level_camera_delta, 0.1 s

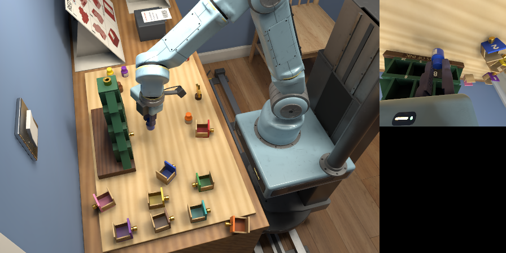R -113 771 612, -10 99 -8, 66 1 -75, 18. Camera 1678, 0 79 61, 100 0 0

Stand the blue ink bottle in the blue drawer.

R520497449499490500496
